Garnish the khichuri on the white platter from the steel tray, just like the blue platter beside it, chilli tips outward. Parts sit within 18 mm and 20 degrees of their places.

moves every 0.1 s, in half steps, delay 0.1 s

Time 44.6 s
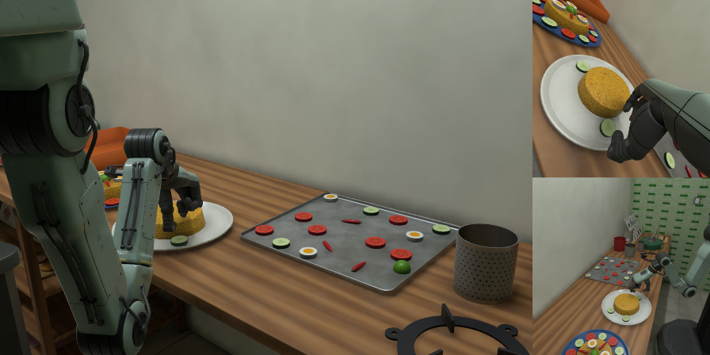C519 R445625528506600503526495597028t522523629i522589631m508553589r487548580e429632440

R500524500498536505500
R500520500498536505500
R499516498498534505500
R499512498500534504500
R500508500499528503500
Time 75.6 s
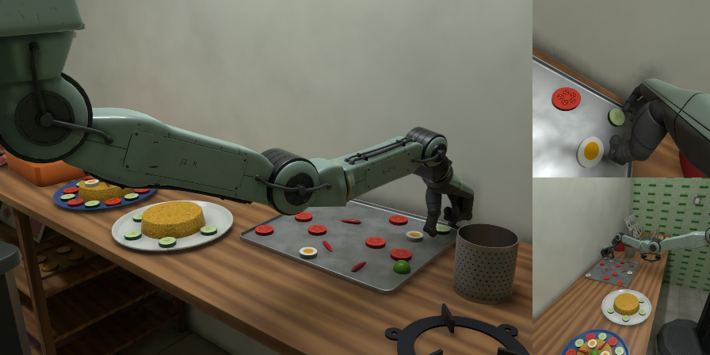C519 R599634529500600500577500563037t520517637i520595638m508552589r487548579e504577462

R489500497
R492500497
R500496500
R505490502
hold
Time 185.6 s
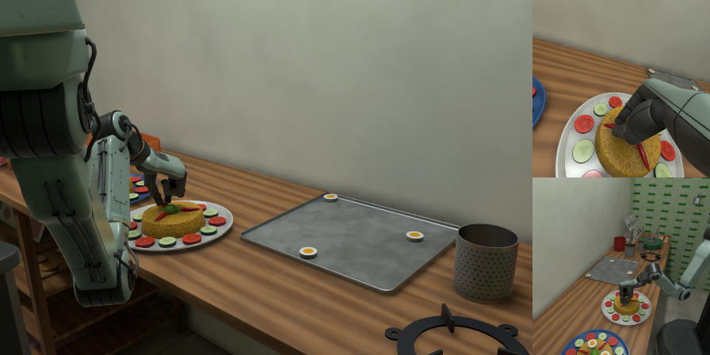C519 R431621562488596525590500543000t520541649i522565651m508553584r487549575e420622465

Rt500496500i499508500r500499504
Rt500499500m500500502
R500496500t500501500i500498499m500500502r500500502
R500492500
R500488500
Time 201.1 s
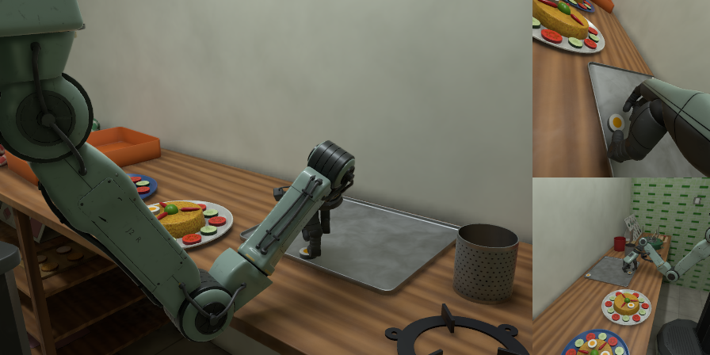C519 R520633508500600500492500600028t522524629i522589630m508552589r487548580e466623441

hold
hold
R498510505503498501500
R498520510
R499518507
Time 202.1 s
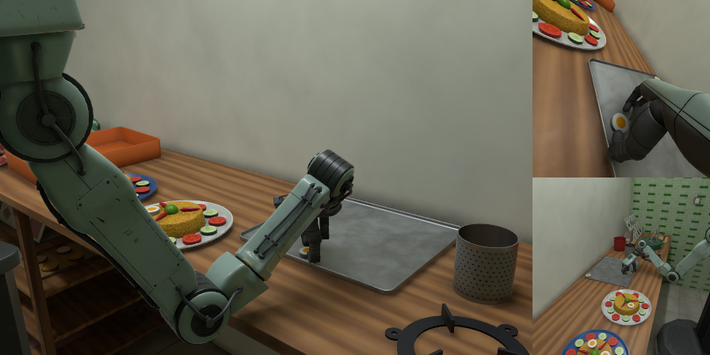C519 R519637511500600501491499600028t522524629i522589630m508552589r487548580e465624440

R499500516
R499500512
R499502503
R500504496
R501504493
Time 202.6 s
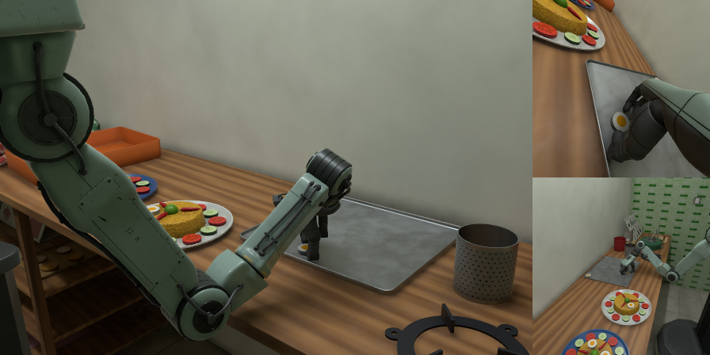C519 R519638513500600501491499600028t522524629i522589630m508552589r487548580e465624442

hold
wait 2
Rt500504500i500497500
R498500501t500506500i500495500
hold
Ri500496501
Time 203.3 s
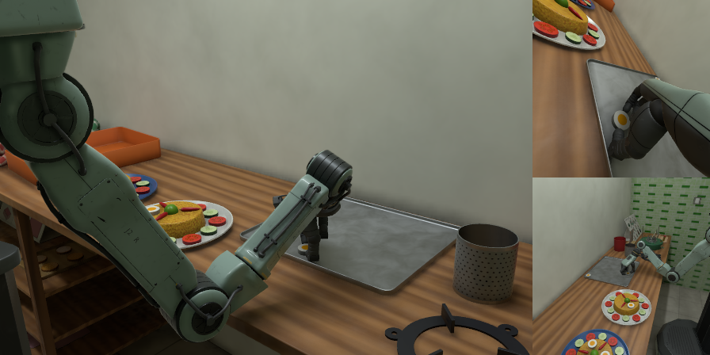C519 R519638513500600501491499600022t522528629i522585630m508552589r487548580e465624441

Rt500499500i500500501
Rt500499499i500498499m500500499r500500499
R500502500t501501499i501497499m500500496r500500496
hold
Rt500503499i500497499m500500496r500500496
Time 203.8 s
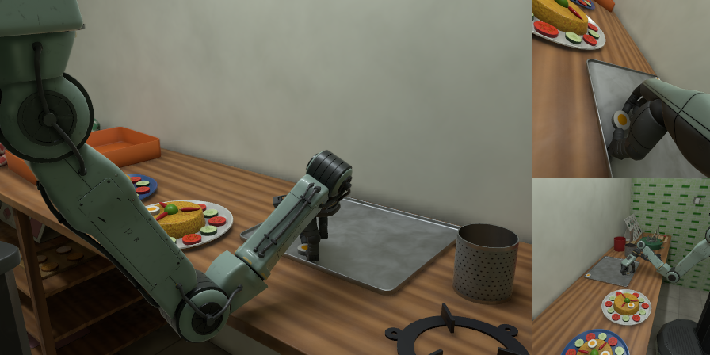C519 R519638513500600501491499600021t522528629i523583630m508553587r487548578e465624441

Rt500503499i500497499m500500496r500500496
Rm500500496
Ri500497500m500500496r500500497
Rt500502500m500500497r500501497
Rm500501498
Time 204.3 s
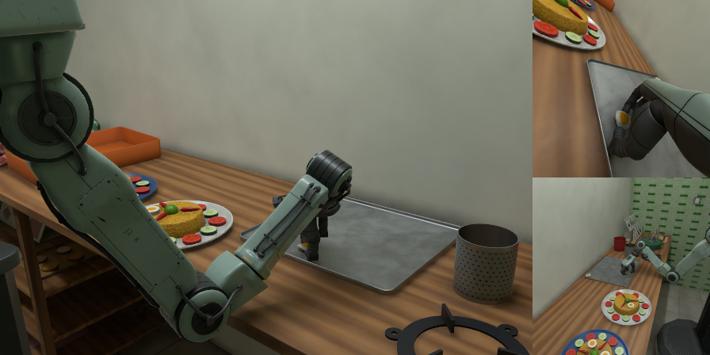C519 R519638513500600501491499600018t522530628i523581630m508553581r487548572e465624441

Rt500502500i500498500r500502499
Rm500500501
Rr500500502
R500496500t499500500m500499503r500499503
R498488501i500499500m500500503r500499503
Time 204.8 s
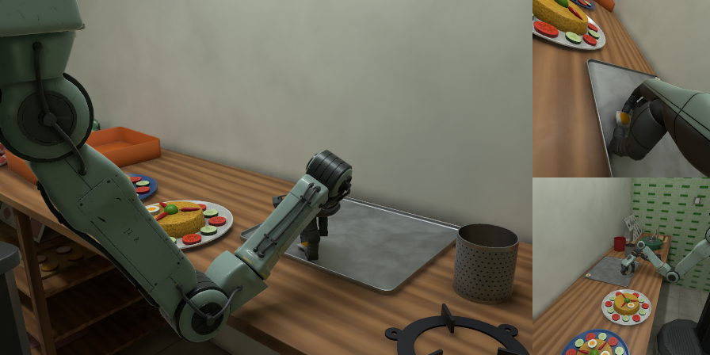C519 R519638513500600501491499600016t523531628i523580630m508553580r487550571e465624441

R487480505500504500500m500500504r500500503
R471474513501512502500m500500503r500500503
R448474522499520503500m500500503
R427476529498526505500r500499502
R412478534500530504500t501500500m500500502
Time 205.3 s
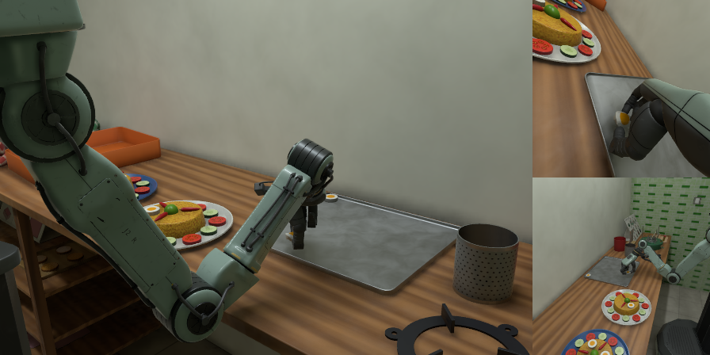C519 R510632516498600501503499600017t522531629i523580630m508553586r487549576e462625443

R406480540501532506500r500500501
R401482540501532506500r500500501
R399484541501530506500m500500501
R400484542501530506500
R399486541503530505500
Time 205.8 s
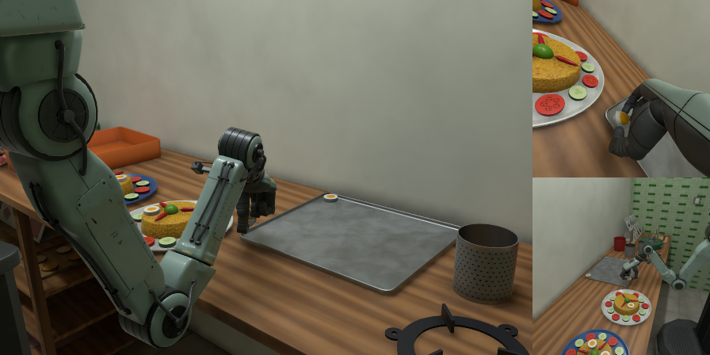C519 R483627527494600503532499595017t523530629i523580630m508552587r487548578e447629444

R401488540503530505500
R405490538503532505500
R411490537503532505500
R418494533503530505500t499500500r500500501
R429498528503526505500
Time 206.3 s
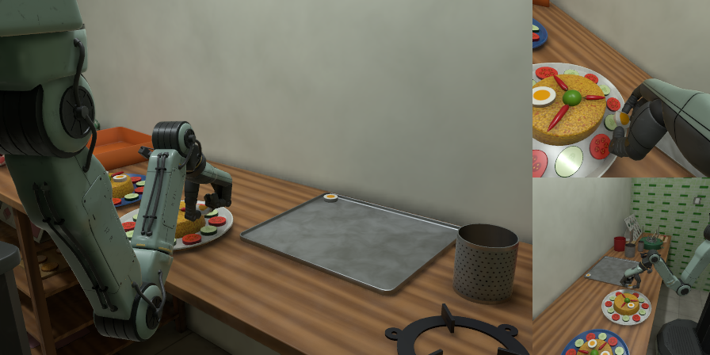C519 R459624537491599507557499582017t523530629i523580630m508552588r487548578e435630449

R440502524502522504500
R454506519501514502500
R467512515
R482516509
R493514504
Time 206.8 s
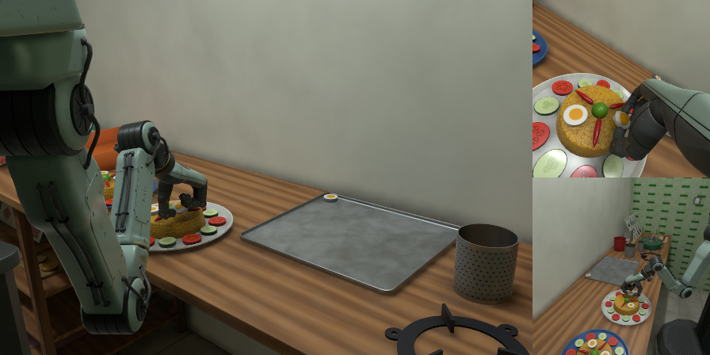C519 R444625544490599510570500571017t522530629i523580630m508552588r487548579e427629452

R500510500
hold
R500500500
hold
R500500500500502500500
hold
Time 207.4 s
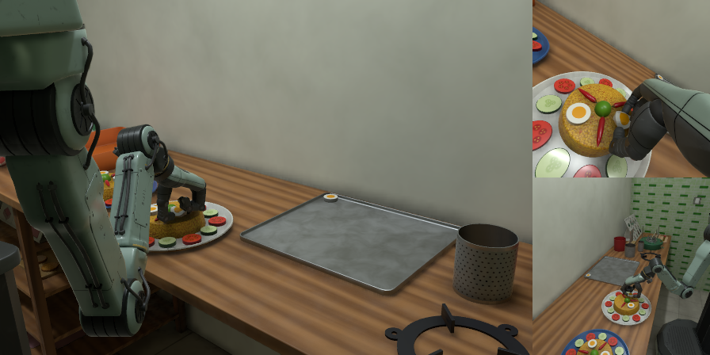C519 R443627544490599510570500571017t522530629i523580630m508552588r487548579e427629451

hold
R500498500i500499500
R500496500i500499500
Rt500499500i500501500
R500496500
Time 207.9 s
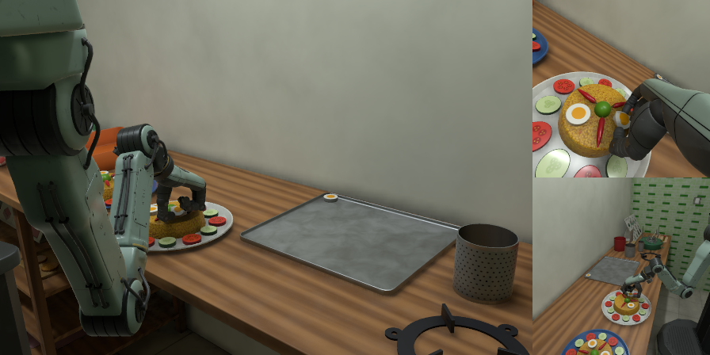C519 R443627544490599510571500571017t522530629i523581631m508552588r487548579e427629451

Rt500498500i500502500
R500498500t500498500
Rt500494501i499505499
Rt500493501i499507499m500500501
Rt500496499i499506499r500500501
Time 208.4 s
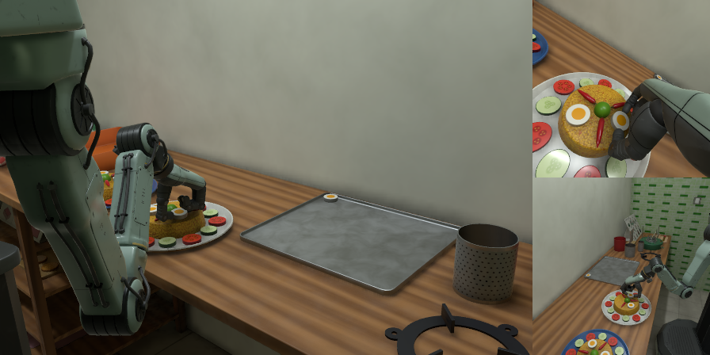C519 R443626544490599510571500571023t522527629i523584631m508552588r487548579e427629451

Rt500500499i500502500m500500501
R500498500t499499502i499502503m500500501
R502490499t496495508i498505508
R505484502t498495507i498504507
R523482510500498500500t497497505i499503505
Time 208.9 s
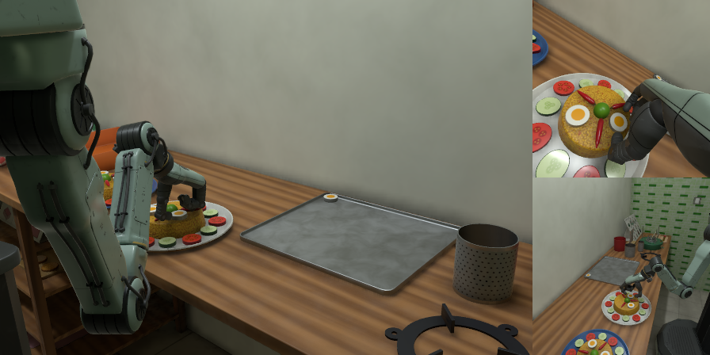C519 R443625544490599510571500571034t520520634i521593636m508552589r487548580e427629452

R545484522497496499500
R568488532497494499500
R585492537498492496500t501500500
R594494542498490496500t502500500
R597496544498492496500
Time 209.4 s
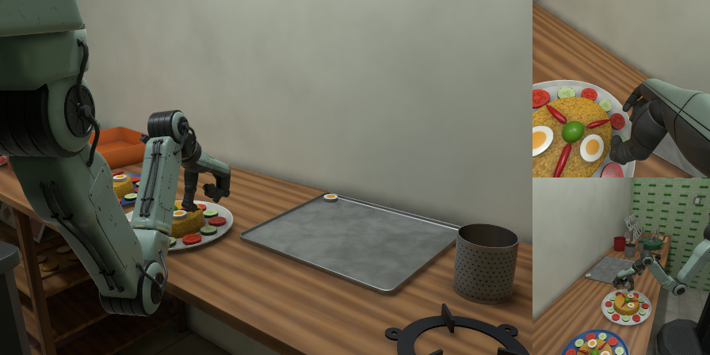C519 R460621552491599507567501575037t519518637i520595639m508552589r487548580e434625460

R601498547500492496500
R601500547500492496500
R601502547501492497500
R601502547501492497500
R601502547500492496500
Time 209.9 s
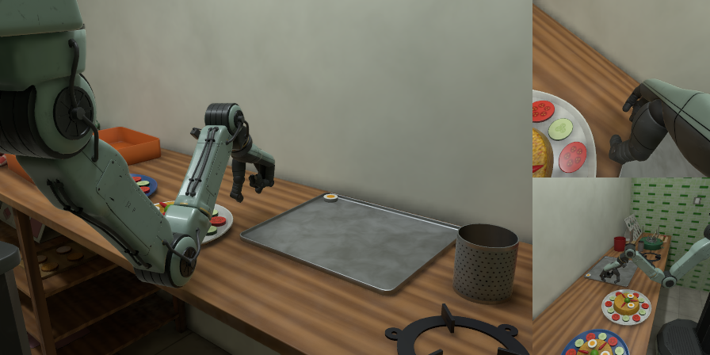C519 R485621563492600505561501579036t520518637i520595639m508552589r487548580e448616470

R598504546500492496500
R598506546500492496500
R600506545500492496500
R594506544500492496500
R589506542502492495500
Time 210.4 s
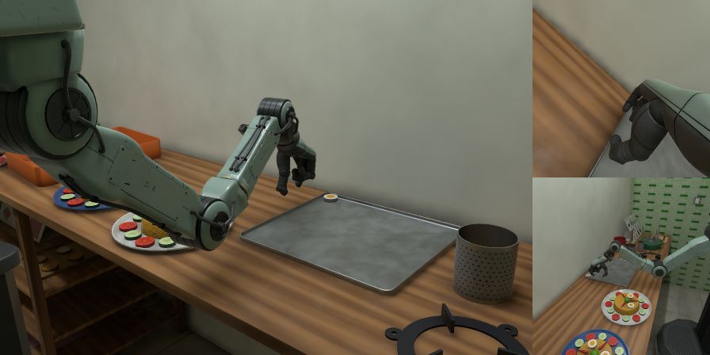C519 R516623577495600501553502585036t520518637i520595639m508552589r487548580e464602480

R576508537502494495500
R564510532502496495500
R558510529501496497500
R551512525501494497500
R542516521502494495500
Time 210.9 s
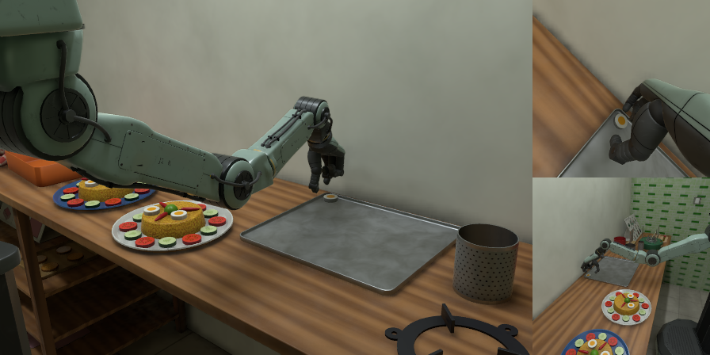C519 R535625586497600500548501588036t520518637i520595639m508552589r487548580e476585487

R536520517500494496500
R523520513500494496500
R506520508
R500520504501498497500
Ri500502500
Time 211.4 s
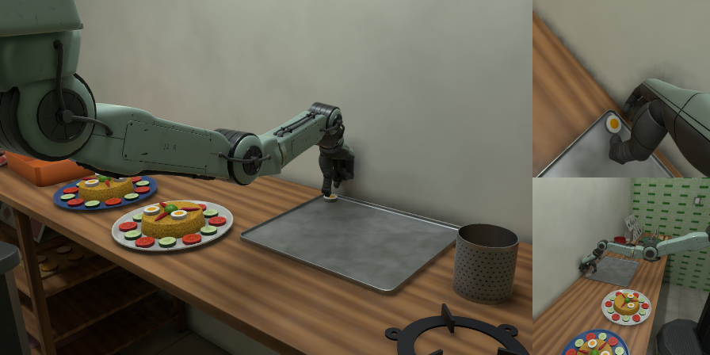C519 R542630589500600501544499590036t520518637i520593639m508552589r487548580e481574490

R499506503498500501500
Ri499504499
R497506504
R484512499i499504499
R468520494i499505500
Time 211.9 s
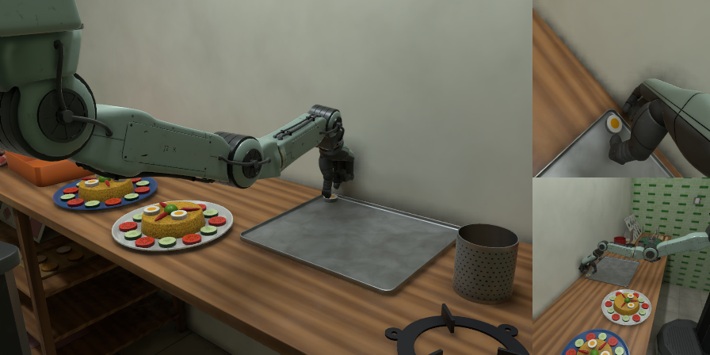C519 R541630589501600502543498590036t520518637i520594638m508552589r487548580e481575490

R469520493i500501500
R487512496i500499501
R498504496i500498500
R500504496i500498500
R500504491
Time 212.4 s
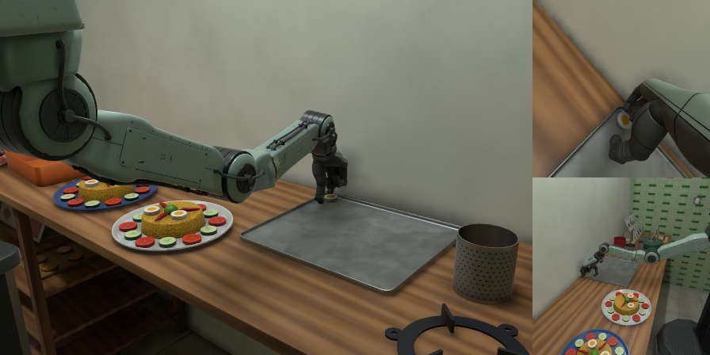C519 R537634587500600500543500590037t520518637i520595638m508552589r487548580e478582488

R500502487
R501502479
R502500474
R503500471
R501500472
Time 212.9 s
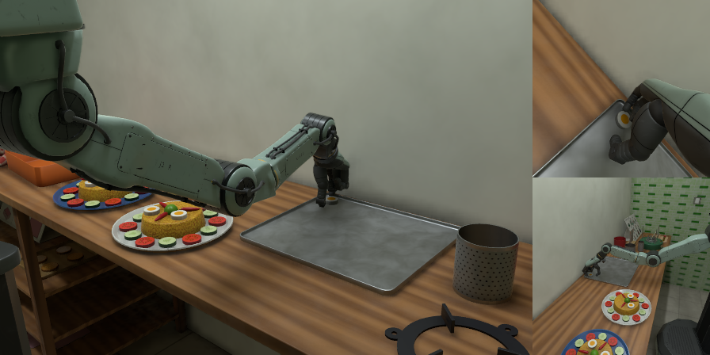C519 R537634582500600500544500590036t520518637i520595638m508552589r487548580e477587485

R501500479
R500500487
R500498496498500501500
R500492504
R501490506
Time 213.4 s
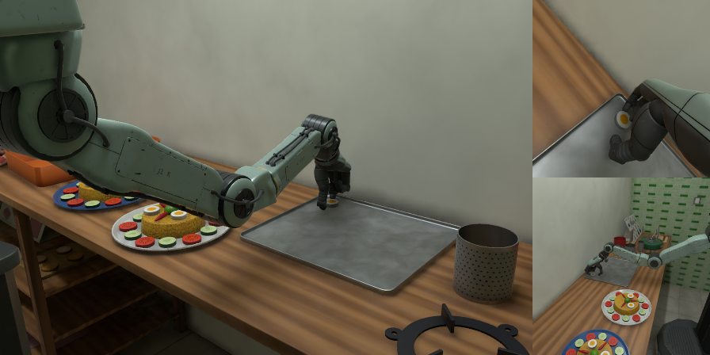C519 R538634578500600500544500590036t520518637i520595638m508552589r487548580e477591482

hold
R500500500
hold
Rt500500498i500499498
R503498501500498500500t502504493i502496493
R508498503500494500500t502504492i502495493
R518496504500492500500t501505494i501496495
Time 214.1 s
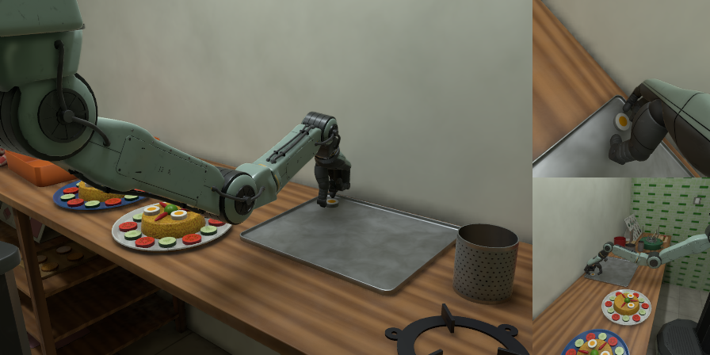C519 R538633579500600500543500590034t520519635i521593635m508552589r487548580e477590483

R523496506500490500500t500501501i500499500
R518500504500490500500t500499501i500500499
R510504502500492500500t501500500i500501500
R503506501t500502500i500498499m500500499r500500499
Rt500500499i500499500m500500501r500500501
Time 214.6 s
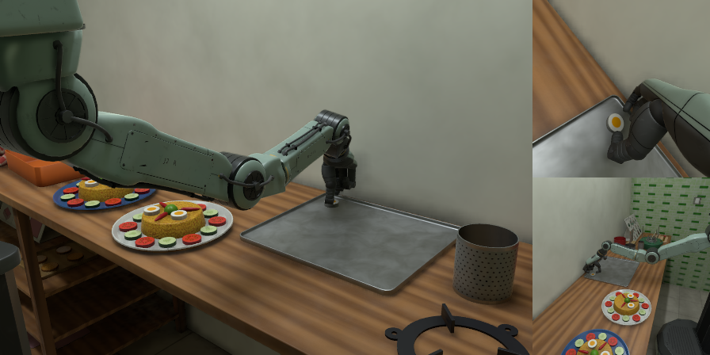C519 R542633580500600499535501594030t522522631i522589631m508552589r487548580e482583484

R500500500t499500500m500500501r500500501
Rt500503498i500497499m500500499r500500499
R500500500t500501499i500500499m500500499r500500499
R497512499502500499500i500501500m499500500
R493526499m500500501r500500501
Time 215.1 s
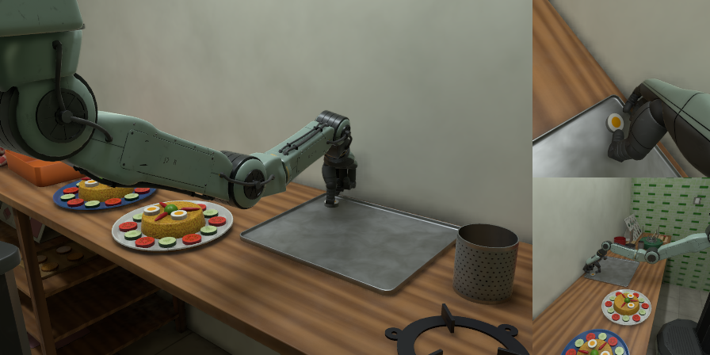C519 R542633580500600500535500594026t522525629i522587630m508552589r487548579e482583484

R493526499503500501500
R496514502
R500506500
hold
hold
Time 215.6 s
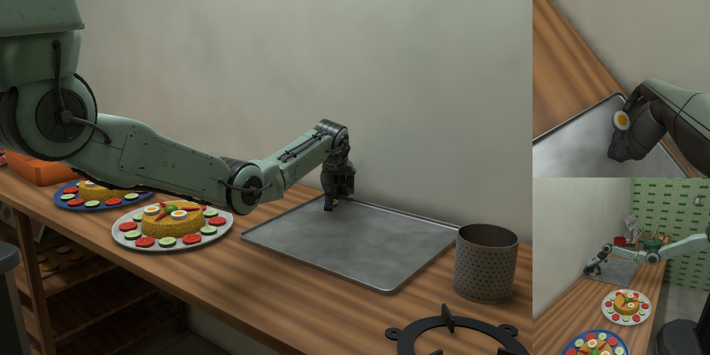C519 R541638580500600501535499594027t522524629i522588630m508552590r487548580e481586483

Rt500503500i500497500
Rt501505499i501495500
hold
Rt500504500i500496500
hold
Rt500498500i500499500
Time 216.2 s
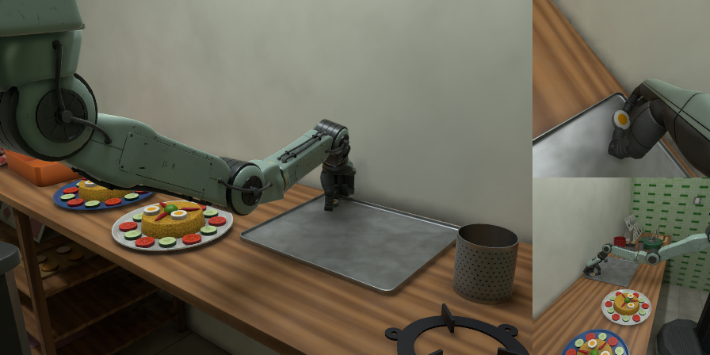C519 R541638580500600501535499594020t522529629i523584630m508552590r487548580e481586483

Rt500500499i500498499m500500497r500500497
Rm500499496r500500496
Rt500503500i500497500
Rm500500496r500500496
Rm500500496
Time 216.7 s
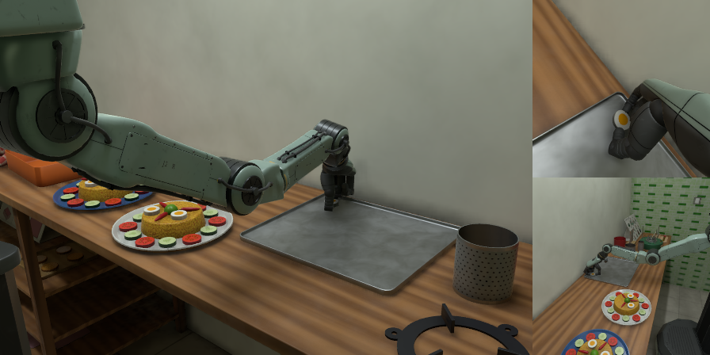C519 R541638580500600501535499594019t522529628i523582630m508552586r487548576e481586483

Rt500503499i500497500m500500496r500500497
Rm500500496r500501497
Rt500503499
Ri500498500m500501498r500501498
R498498501t500501500
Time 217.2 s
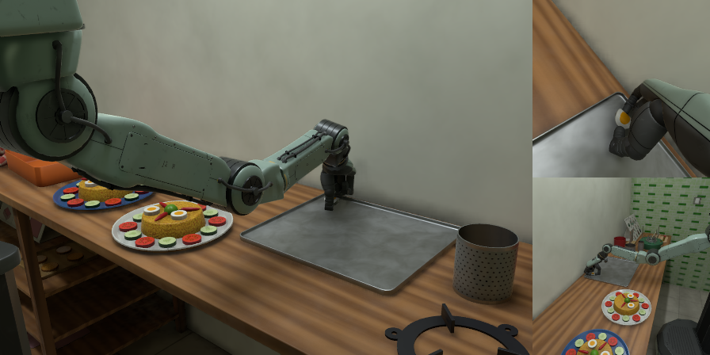C519 R541638580500600501535499594016t522531628i523580630m508552580r487549572e481586483

R498492501m500501501r500500501
R490484498499496498500m500500503r500500502
R473476496499490498500m500500504r500500503
R452474493500482500500m500499504r500499503
R430476491500472500500t501500500m500500503r500499503
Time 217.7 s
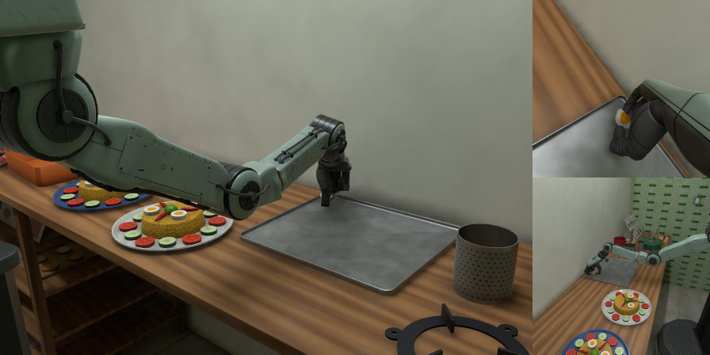C519 R537634579501600501530499595015t522532628i523580630m508553583r487550573e479588482

R415480488498466501500m500500503r500499503
R405482486498466501500i500500501
R398484485499466503500m500500502r500500502
R393484485499464503500t500499501
R396486486498464501500i500499499m500500501
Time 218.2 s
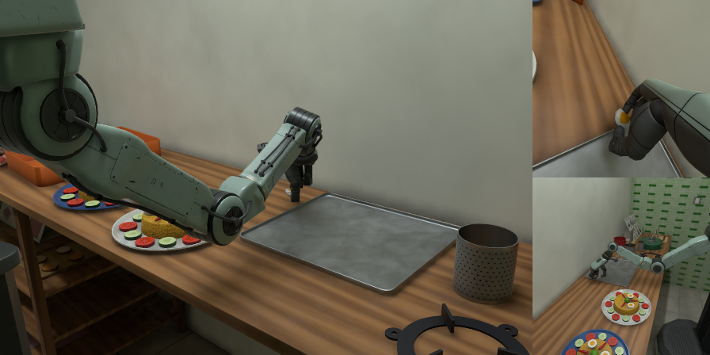C519 R512629576501600501499499600016t523532628i523580631m508552587r487548577e471599479

R396488486498466501500m500500501r500500501
R397488483499466503500
R393488485499464503500
R396488486499464503500
R395490484496466502500
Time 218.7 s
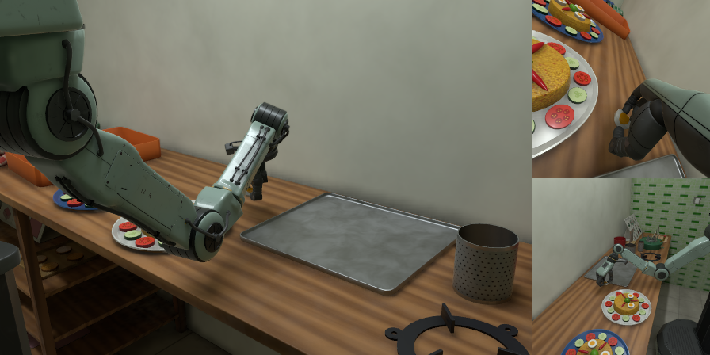C519 R484625572501600501467499594017t523531629i523580630m508552588r487549578e461606477

R396490486496466502500
R399492487499464503500
R406494488499464503500
R415496488498466501500
R427500488498468501500
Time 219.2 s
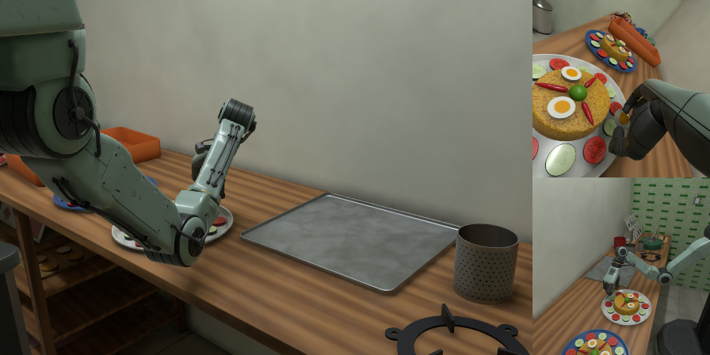C519 R457623567501600501438500579017t523531629i523580630m508552588r487549578e452610478

R437504492499474503500
R450506494499482503500
R464512496
R478514496
R490514498
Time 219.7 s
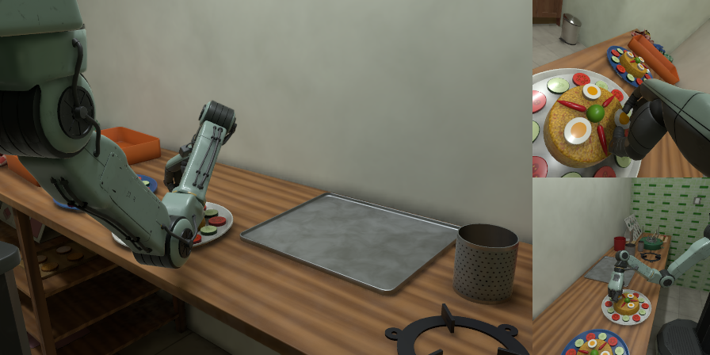C519 R443625565500600500426500567017t523531629i523580630m508552588r487549578e446611479

R498508501
R502504499
hold
hold
R500500500
hold
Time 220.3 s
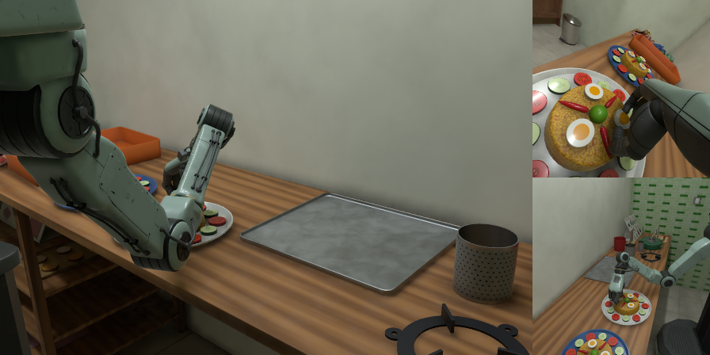C519 R442627565500600500426500567017t523531629i523580630m508552588r487549578e445612477

R500498500i500499500
Rt500499500i500501500
R500496500
Rt500498500i500502500
R500496500t500498500
Rt500495501i499504500
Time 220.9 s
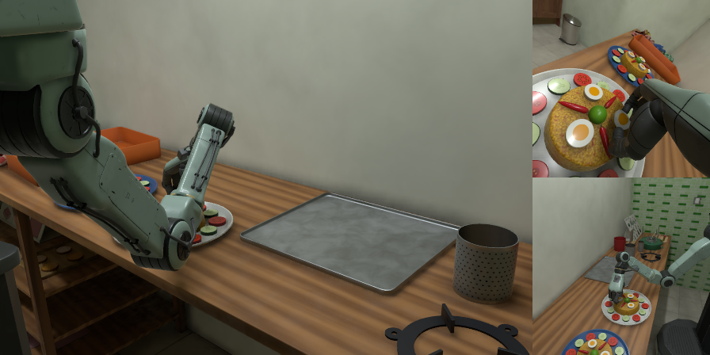C519 R442626565500600500426500567020t523529629i523582631m508552588r487549578e445612478

Rt500493501i499507499m500500501r500500501
Rt499495499
Rt500499499i500503500m500500501r500500501
Rm500500501
R500498500t500502500
R500490500i500499500
